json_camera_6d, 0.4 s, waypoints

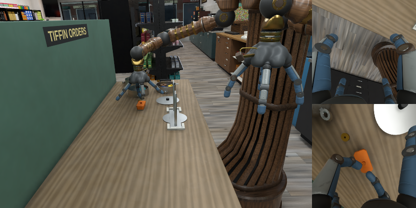R -97 -39 1341, 4 92 38, 31 35 -88, 24, tips 0 -21 163, 145 0 158, 0 22 163, -147 0 157. L 356 -26 708, 5 92 38, -91 -12 40, 195, tips 0 110 179, 110 0 179, 0 -110 179, -110 0 179. Base. Camera 537, -5 -93 -38
{"right": {"position": [-0.097, -0.039, 1.341], "rotation": [0.950, -0.157, 0.271, 0.310, 0.351, -0.884], "gripper": 0.024, "thumb": [0.000, -0.021, 0.163], "index": [0.145, 0.000, 0.158], "middle": [0.000, 0.022, 0.163], "ring": [-0.147, 0.000, 0.157]}, "left": {"position": [0.356, -0.026, 0.708], "rotation": [-0.411, 0.364, -0.836, -0.910, -0.116, 0.397], "gripper": 0.195, "thumb": [0.000, 0.110, 0.179], "index": [0.110, 0.000, 0.179], "middle": [0.000, -0.110, 0.179], "ring": [-0.110, 0.000, 0.179]}, "base": [0.000, 0.000, 0.000]}

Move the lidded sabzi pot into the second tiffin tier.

{"right": {"position": [-0.098, -0.042, 1.339], "rotation": [0.992, -0.004, -0.123, -0.112, 0.381, -0.918], "gripper": 0.024, "thumb": [0.000, -0.022, 0.163], "index": [0.146, 0.000, 0.158], "middle": [0.000, 0.022, 0.163], "ring": [-0.146, 0.000, 0.157]}, "left": {"position": [0.356, -0.026, 0.708], "rotation": [-0.411, 0.364, -0.836, -0.910, -0.115, 0.397], "gripper": 0.195, "thumb": [0.000, 0.110, 0.179], "index": [0.110, 0.000, 0.179], "middle": [0.000, -0.110, 0.179], "ring": [-0.110, 0.000, 0.179]}, "base": [0.000, 0.000, 0.000]}
